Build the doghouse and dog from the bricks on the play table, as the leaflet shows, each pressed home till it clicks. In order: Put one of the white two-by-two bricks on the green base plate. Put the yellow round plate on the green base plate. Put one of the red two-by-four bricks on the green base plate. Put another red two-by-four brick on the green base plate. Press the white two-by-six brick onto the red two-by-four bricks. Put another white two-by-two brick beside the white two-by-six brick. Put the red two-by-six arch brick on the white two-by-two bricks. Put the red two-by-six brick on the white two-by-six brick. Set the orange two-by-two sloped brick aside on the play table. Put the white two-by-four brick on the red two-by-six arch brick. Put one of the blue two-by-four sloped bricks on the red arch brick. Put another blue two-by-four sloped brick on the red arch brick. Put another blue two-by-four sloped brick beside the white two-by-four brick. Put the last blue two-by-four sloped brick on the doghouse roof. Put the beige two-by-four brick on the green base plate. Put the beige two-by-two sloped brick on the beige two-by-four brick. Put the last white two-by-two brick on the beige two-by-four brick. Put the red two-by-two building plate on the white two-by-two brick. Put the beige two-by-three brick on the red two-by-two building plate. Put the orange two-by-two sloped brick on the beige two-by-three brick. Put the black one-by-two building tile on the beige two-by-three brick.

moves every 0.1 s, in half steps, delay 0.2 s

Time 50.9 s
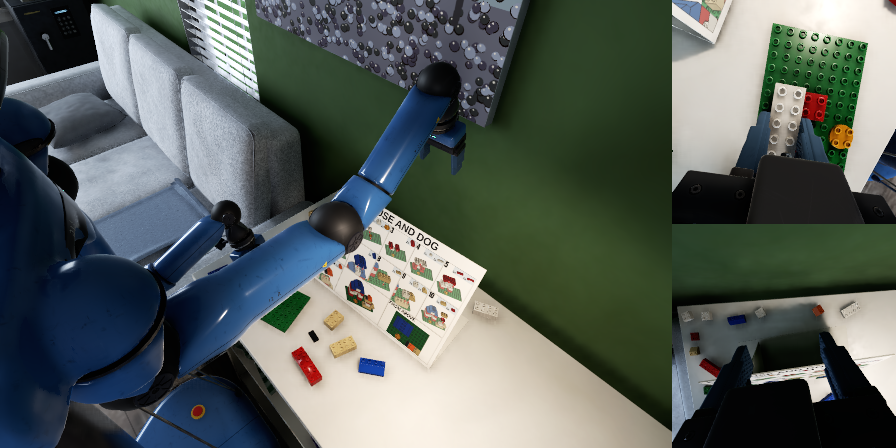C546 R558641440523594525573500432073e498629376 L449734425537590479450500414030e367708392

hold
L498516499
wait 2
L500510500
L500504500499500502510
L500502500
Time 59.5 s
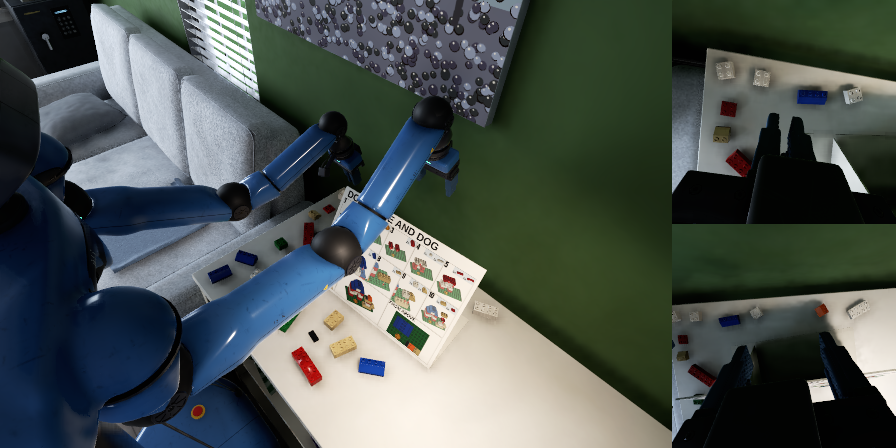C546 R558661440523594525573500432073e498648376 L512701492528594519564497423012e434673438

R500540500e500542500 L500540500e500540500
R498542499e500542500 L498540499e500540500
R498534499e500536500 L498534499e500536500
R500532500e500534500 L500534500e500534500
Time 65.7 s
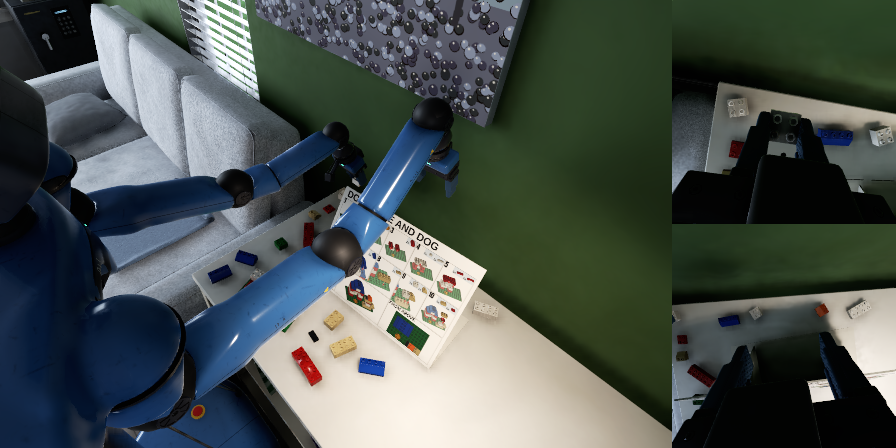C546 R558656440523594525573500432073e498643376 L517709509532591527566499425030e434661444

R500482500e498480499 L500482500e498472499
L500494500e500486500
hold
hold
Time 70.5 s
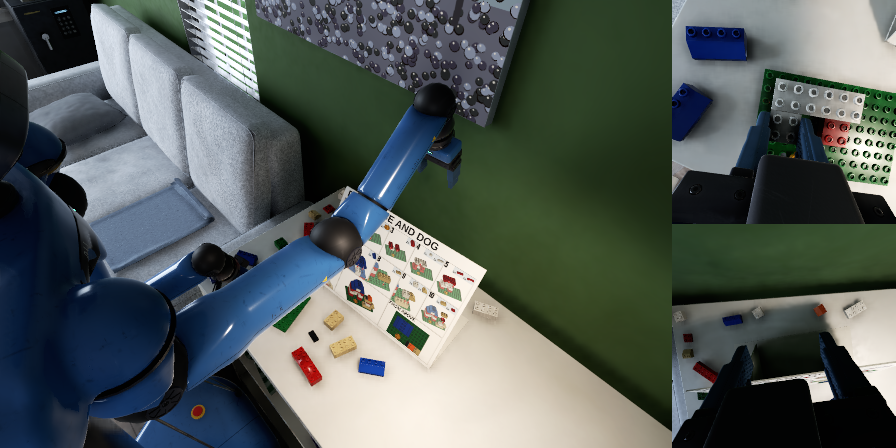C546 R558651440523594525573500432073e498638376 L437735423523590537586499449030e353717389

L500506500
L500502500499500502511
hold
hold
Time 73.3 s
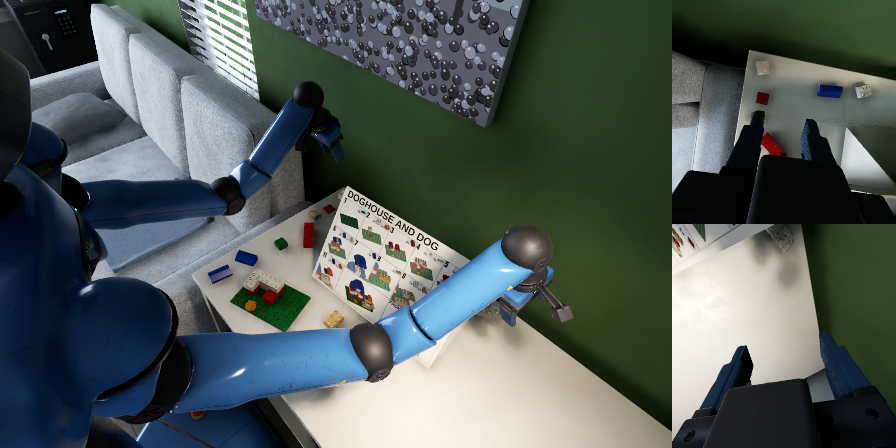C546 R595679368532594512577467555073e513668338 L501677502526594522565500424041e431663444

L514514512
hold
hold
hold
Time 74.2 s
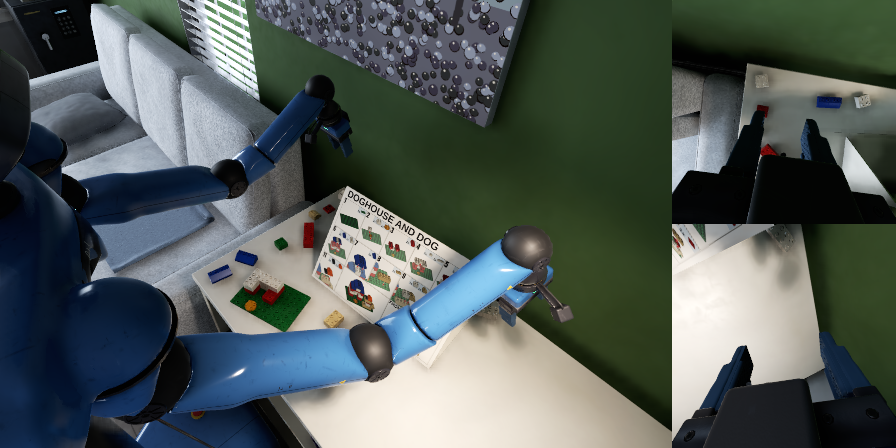C546 R595680368532594512577466555073e513668338 L503680505526594522564500423041e432658446

R498530499e500532500 L500530500e500530500
R500540500e500538500 L500540500e500538500
R500548500e498544499 L500550500e498544499
R500544500e500542500 L500544500e500542500
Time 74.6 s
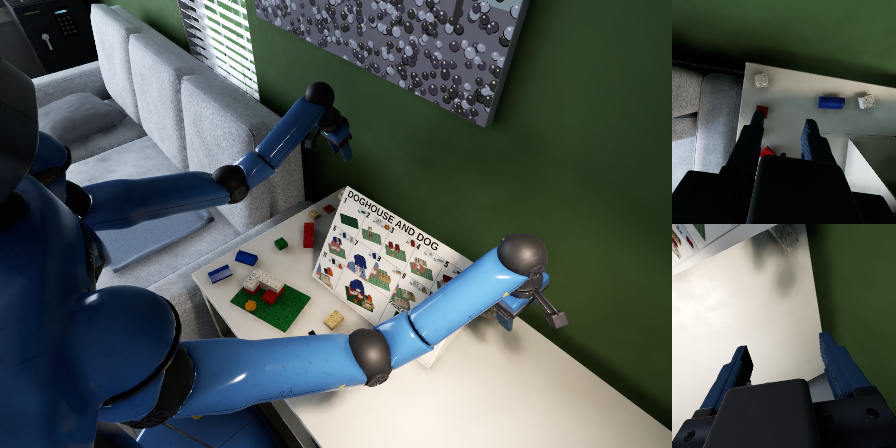C546 R594686368532594512577467555073e513675338 L503686505526594522564500423041e432665446

R500540500e500540500 L498540499e500540500
R500534500e500536500 L499536497e500538500
R498536499e500536500 L500538500e500536500
R498536499e500536500 L500536500e500536500
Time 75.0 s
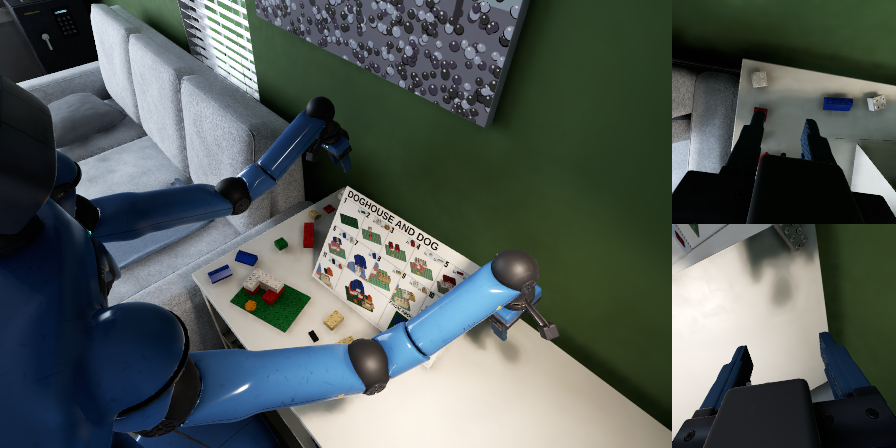C546 R595697368532594512577466555073e512684338 L503697505526594522564500423041e432674446

R500536500e500536500 L500534500e500536500
R500534500e502536501 L500534500e502536501
R498536499e502538501 L498538499e500538500
R498536499e500536500 L498536499e500538500
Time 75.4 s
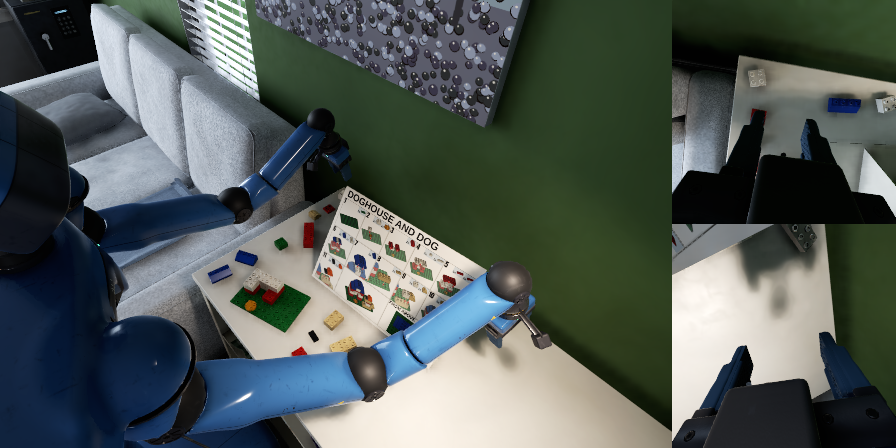C546 R595704368532594512577467555073e512692338 L503704505526594522564500423041e432682446

R500534500e500534500 L500534500e500534500
R500534500e502534501 L500534500e502534501
R500536500e502536501 L500534500e502536501
R500536500e502538501 L498536499e500538500
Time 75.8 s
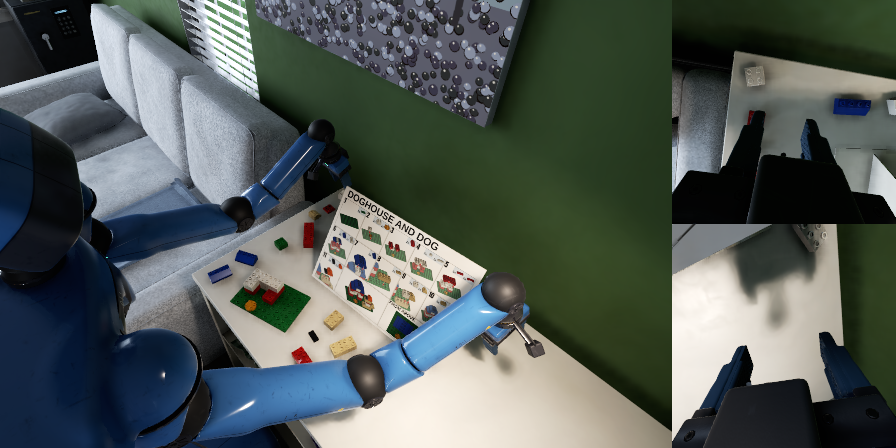C546 R595712368532594512577467555073e512700338 L503712505526594522564500423041e432691446

R500534500e502536501 L498536499e500538500
R498534499e500538500 L500536500e500536500
R498538499e500538500 L500536500e500536500
R500536500e500536500 L500536500e500536500
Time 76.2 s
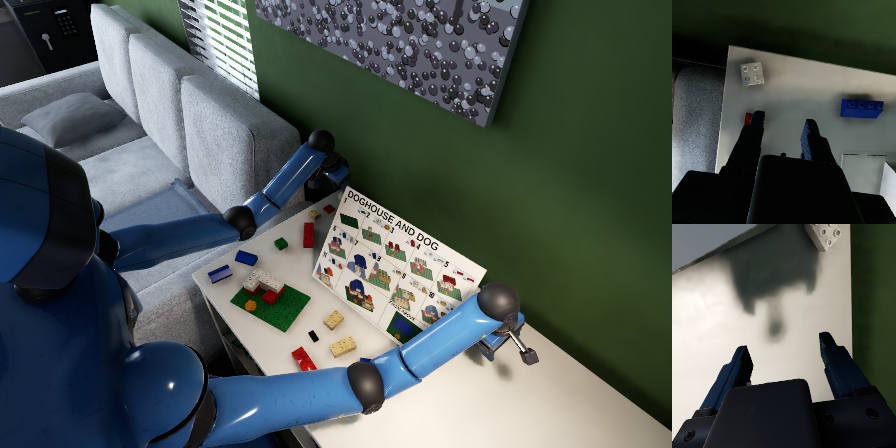C546 R595721368532594512577467555073e512709338 L503721505526594522564500423041e432699446

R500532500e502534501 L500534500e502536501
R500526500e503532502 L498526499e502532501
R500518500e503524502 L498516499e502522501
hold
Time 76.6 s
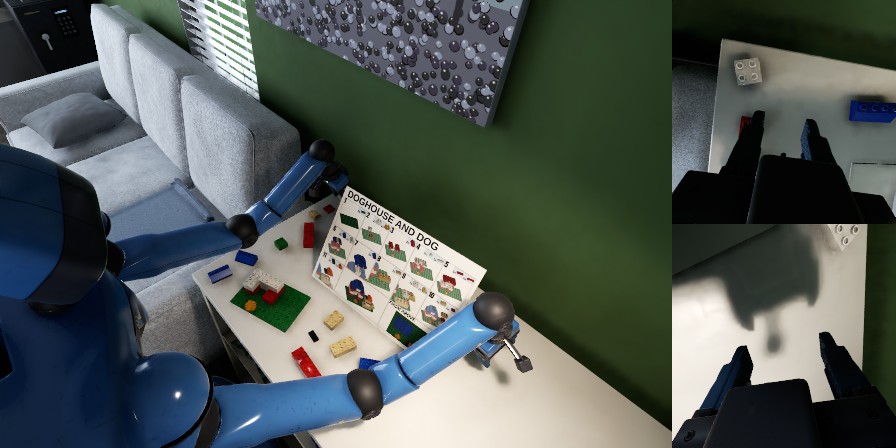C546 R595729368532594512577467555073e513717338 L503729505526594522564500423041e432707446

R498500499
hold
hold
hold
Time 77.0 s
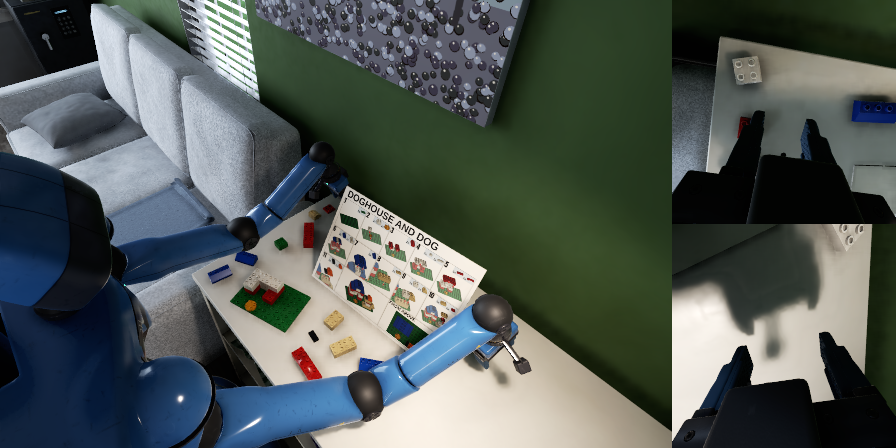C546 R594729368532594512577467555073e513718338 L503729505526594522564500423041e432708446

L499502525503490499524
L497502554504478498500
L495502573506470494500
L496506580508466493500
L496512567507472495500
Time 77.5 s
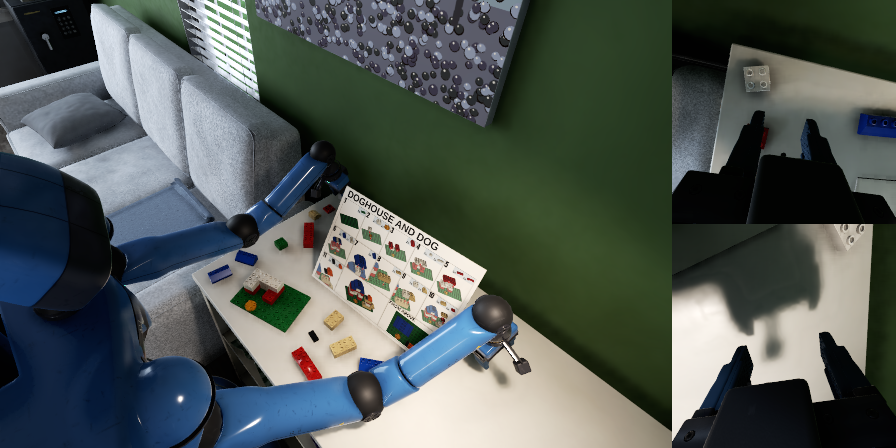C546 R595729368532594512577467555073e513718338 L503729512525593527572500431043e432702449

L497516546505480496500
L496512523
hold
L500500500501498498500
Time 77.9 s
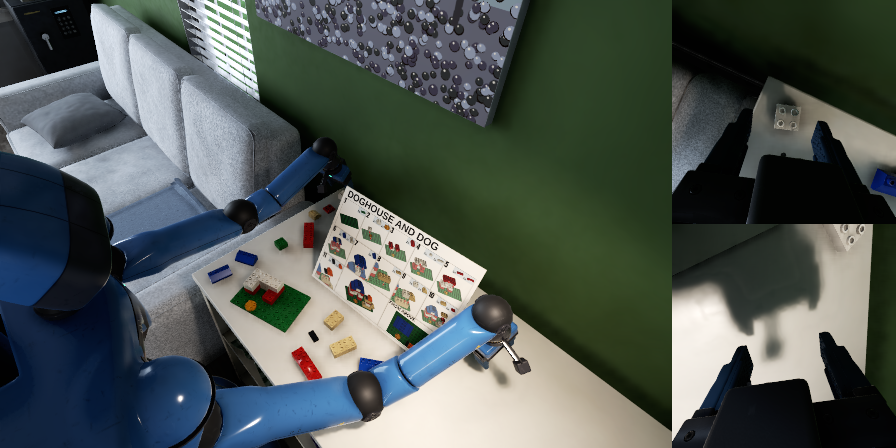C546 R595729368532594512577467555073e513718338 L502732525522591535584500446065e431695452

hold
L500500500
L500502500
L499518502
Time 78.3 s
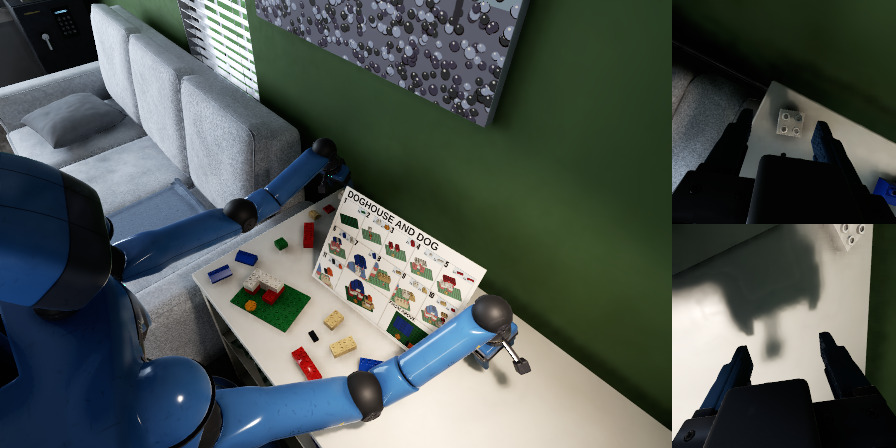C546 R594729368532594512577467555073e513718338 L502732525522591535584500447065e431696452

L501536503502500501500
L501538503
L500532500501500498460
L498520499501500498460
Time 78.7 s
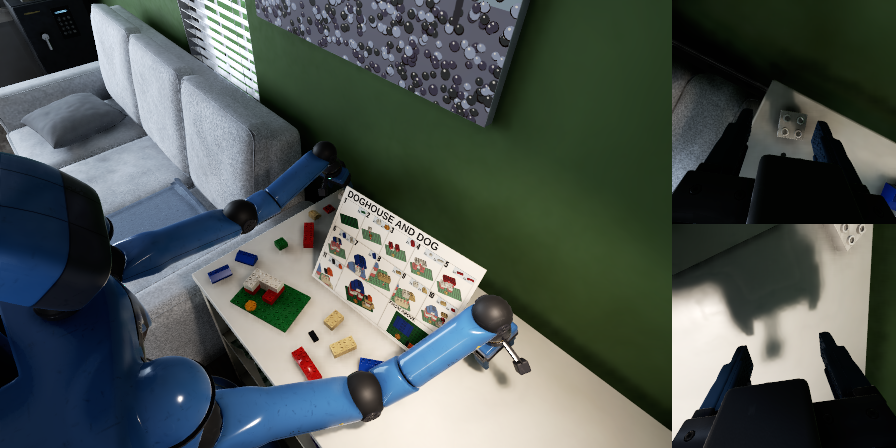C546 R594729368532594512577467555073e513718338 L502738526522591536585501447065e431698451

L500510500500500500460
L500500500500500500460
L501500498500500500460
hold
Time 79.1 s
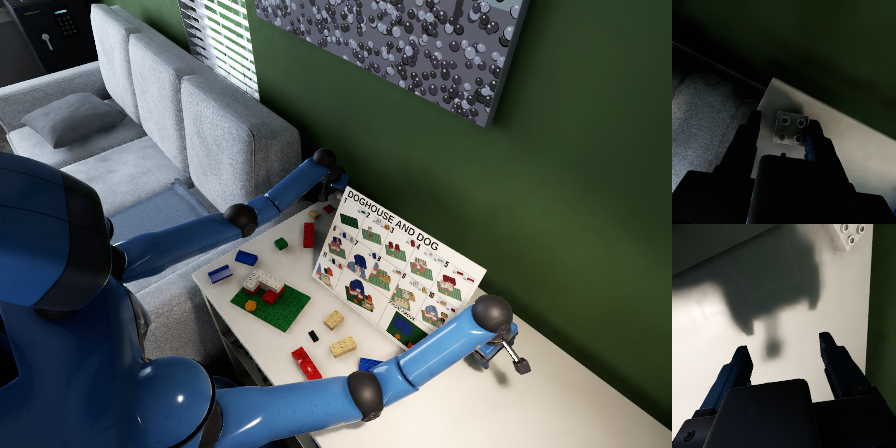C546 R594729368532594512577467555073e513718338 L502742526522591536585500447034e431700451

L500500500
hold
hold
hold
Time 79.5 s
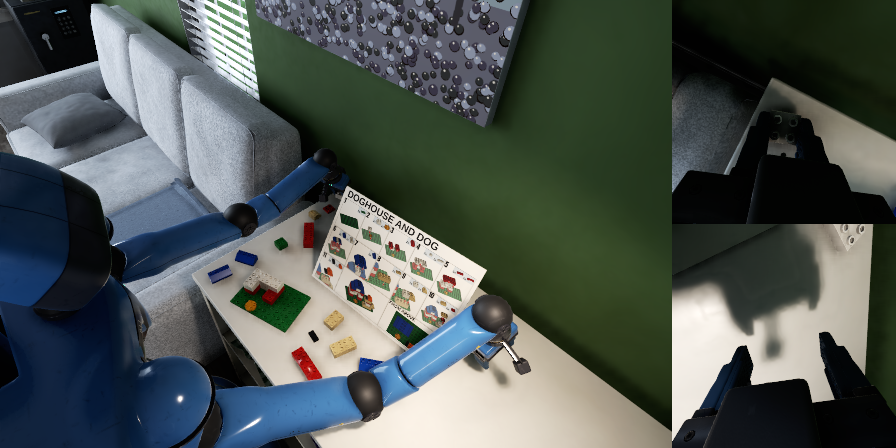C546 R594729368532594512577467555073e513718338 L502742526522590536585500447030e431699451

L497476498
L491454492499504502500
L475442474493518505500
L459448456489528507500
L459468456492528507500
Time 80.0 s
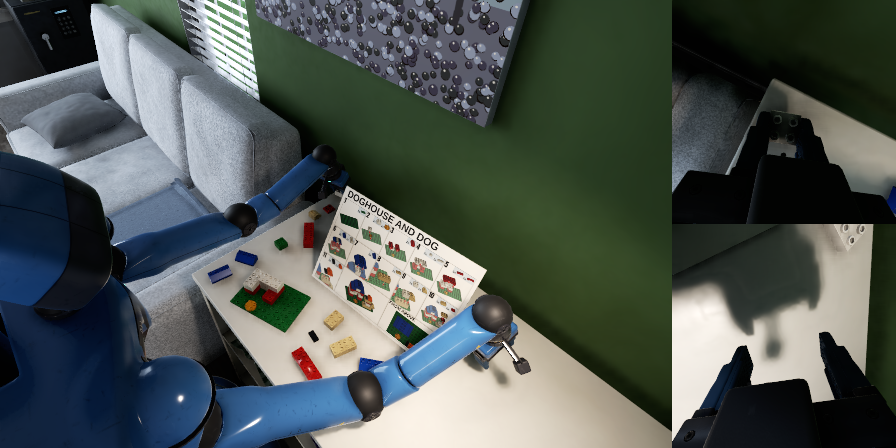C546 R595729368532594512577467555073e513718338 L501735524523591534583501444030e430701451

L469490466493522505500
L482500483494512503500
hold
hold
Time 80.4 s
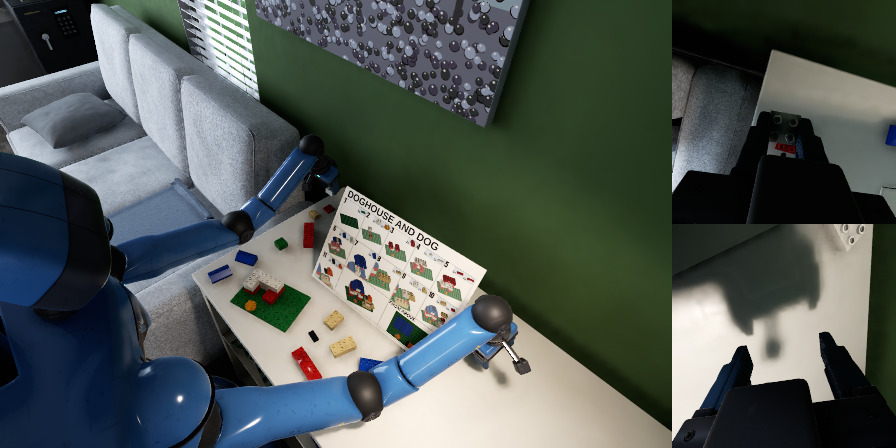C546 R594729368532594512577467555073e513718338 L493729516525594525571500430030e427708451

L501498498
hold
hold
hold
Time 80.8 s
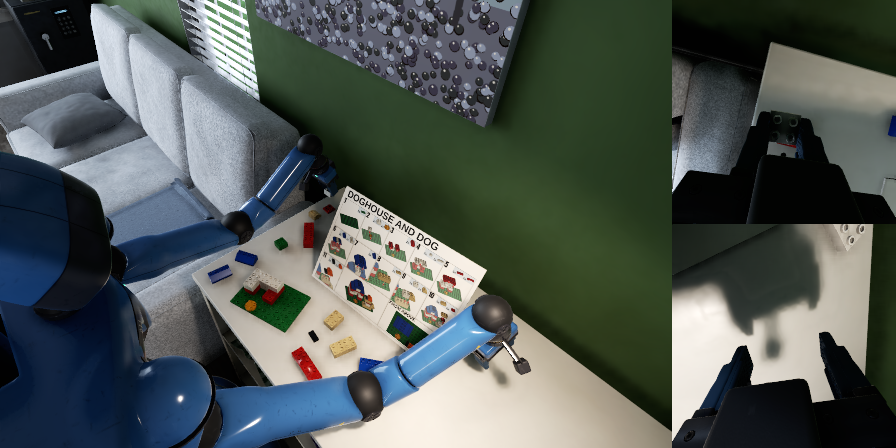C546 R594729368532594512577467555073e513718338 L493729516524594524571500429030e427708451

L500498500
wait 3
R500498500 L500498500
R500492500 L500492500
R500484500e500486500 L498486499e500488500
R498478499e500478500 L498478499e501478498
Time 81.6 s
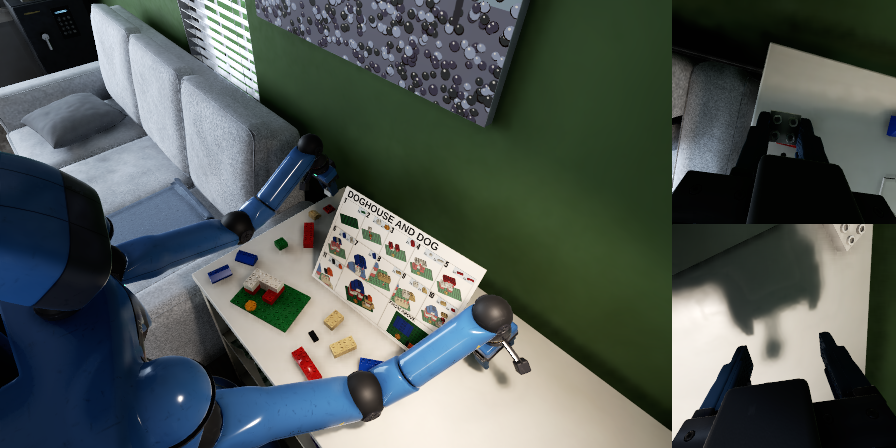C546 R595729368532594512577467555073e513717338 L493728516524594524571500429030e427707452

R498472499e498472499 L500472500e500472500
R498466499e500466500 L500466500e500466500
R500460500e500460500 L501458498e500460500
R500454500e502456501 L498452499e500456500
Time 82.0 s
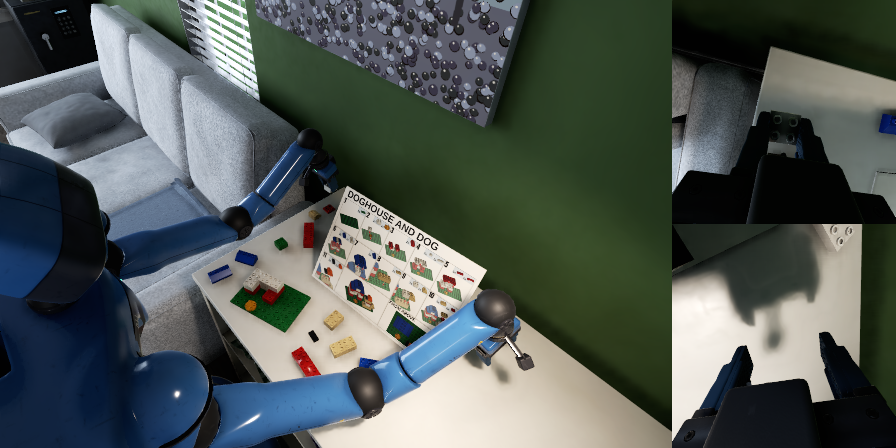C546 R594721368532594512577467555073e513711338 L493721516524594524571500429030e427701451

R500448500e503452502 L498448499e502454501
R498450499e502454501 L500452500e502456501
R498456499e500458500 L500456500e500458500
R500458500e500458500 L500458500e500460500
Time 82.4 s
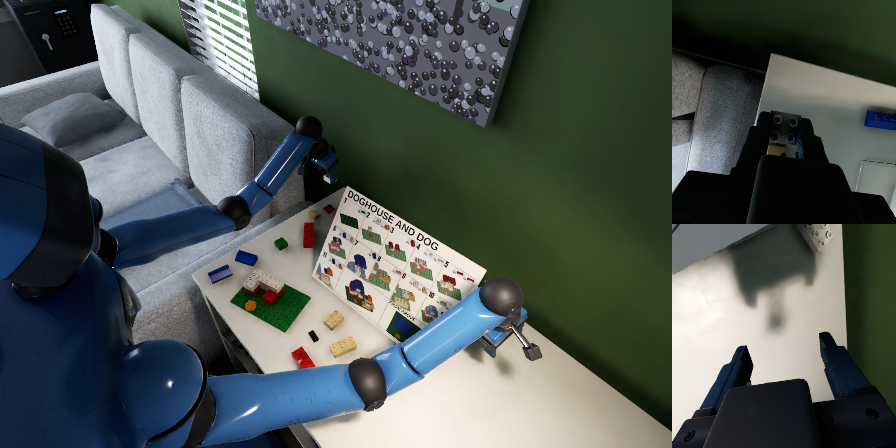C546 R594711368532594512577467555073e513701338 L493711516524594524571500429030e427691452

R500460500e500460500 L500460500e500460500
R500460500e500460500 L500460500e500460500
R500460500e500460500 L498460499e500462500
R498460499e500460500 L498460499e500462500
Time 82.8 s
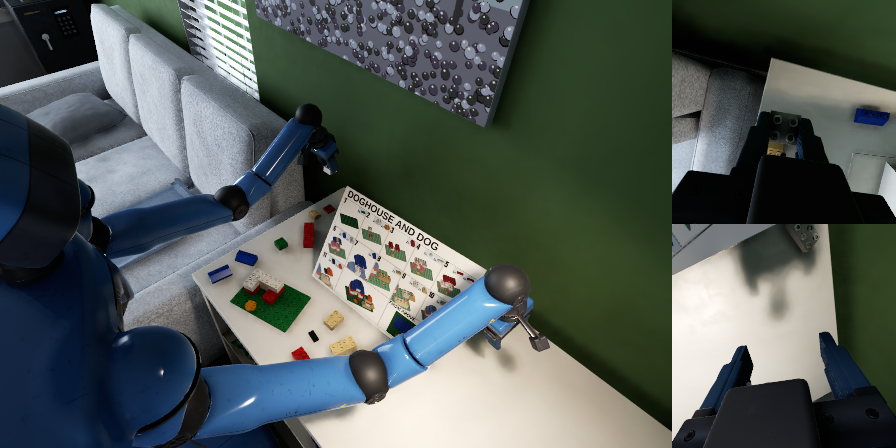C546 R595702368532594512577467555073e513692338 L493702516524594524571500429030e427682452

R498460499e500460500 L500462500e500460500
R500458500e500458500 L500458500e500458500
R500460500e500458500 L498458499e500460500
R500458500e500458500 L500458500e500458500
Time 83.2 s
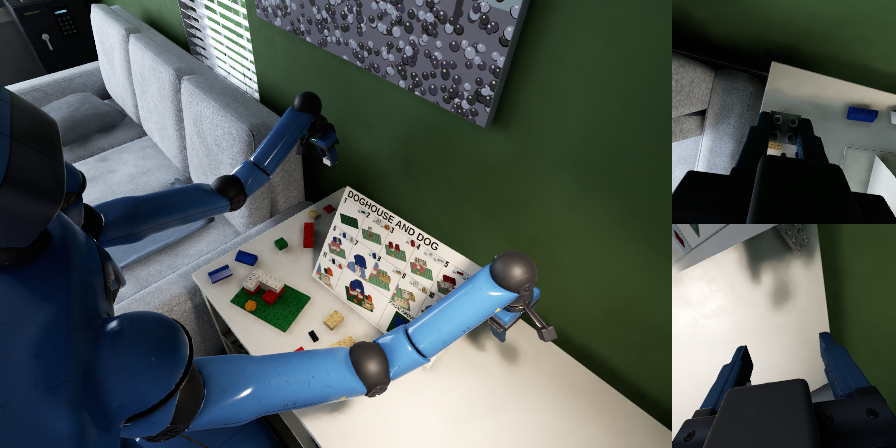C546 R594693368532594512577467555073e513683338 L493693516524594524571500429030e427673452

R498454499e500458500 L500456500e500458500
R498456499e500458500 L500456500e500458500
R500456500e500456500 L498456499e500458500
R500460500e500458500 L498458499e500460500
